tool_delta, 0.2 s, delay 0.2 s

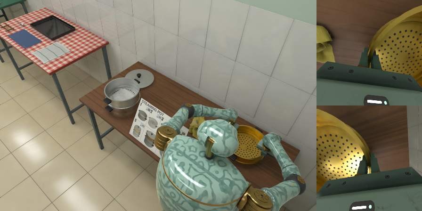R 657 1346 854, 14 98 16, 71 1 -70, 10. L 472 1350 1040, 16 98 13, 72 -2 -70, 10. Base. Camera 1462, -1 72 69, 100 1 0

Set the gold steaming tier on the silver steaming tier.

R490500413498499500491 L482502412501499499490 B500500500
